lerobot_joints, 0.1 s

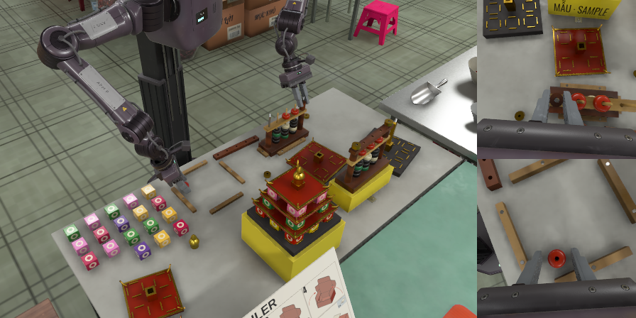R joints 81 104 -125 109 -31 8 -140, 304 -422 836, 27 32 -91, 76 -65 0, 46. L joints 96 27 -112 108 -53 -27 -35, 511 26 961, 47 -17 -87, -35 -94 0, 20. Torso joints 793. Base. Camera 933 -1152 1812, -37 64 -67, 86 50 0
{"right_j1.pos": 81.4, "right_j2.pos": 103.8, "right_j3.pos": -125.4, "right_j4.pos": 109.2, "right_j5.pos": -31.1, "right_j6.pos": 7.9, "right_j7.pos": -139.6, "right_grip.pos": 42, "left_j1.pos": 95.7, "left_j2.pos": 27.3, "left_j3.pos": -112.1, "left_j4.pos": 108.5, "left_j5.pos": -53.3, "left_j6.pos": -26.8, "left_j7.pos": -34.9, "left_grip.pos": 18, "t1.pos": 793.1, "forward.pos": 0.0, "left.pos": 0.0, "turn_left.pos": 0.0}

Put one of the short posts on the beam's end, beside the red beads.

{"right_j1.pos": 81.4, "right_j2.pos": 103.7, "right_j3.pos": -125.4, "right_j4.pos": 109.1, "right_j5.pos": -31.2, "right_j6.pos": 8.0, "right_j7.pos": -139.6, "right_grip.pos": 5, "left_j1.pos": 95.7, "left_j2.pos": 27.3, "left_j3.pos": -112.1, "left_j4.pos": 108.6, "left_j5.pos": -53.5, "left_j6.pos": -26.8, "left_j7.pos": -34.7, "left_grip.pos": 27, "t1.pos": 793.1, "forward.pos": 0.1, "left.pos": -0.1, "turn_left.pos": 0.0}
